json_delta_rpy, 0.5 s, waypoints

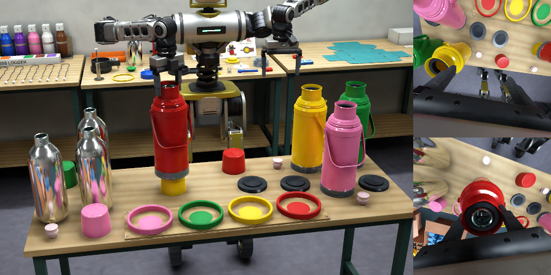R 487 -209 393, 1 1 -100, -50 87 0, 71. L 429 200 411, 0 0 -100, -8 -100 0, 110. Base. Camera 2176 -327 973, -90 13 -41, 15 99 -1

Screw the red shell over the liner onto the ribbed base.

{"right": {"position": {"x": -0.4, "y": 0.0, "z": -20.5}, "rotation": {"roll": 0.0, "pitch": 0.4, "yaw": -49.1}, "grip": 0.57}, "left": {"position": {"x": 1.1, "y": -0.2, "z": 0.1}, "rotation": {"roll": 0.0, "pitch": 0.1, "yaw": 0.0}}, "base": {"forward": -0.1, "left": 0.1, "turn_left": 0.0}}
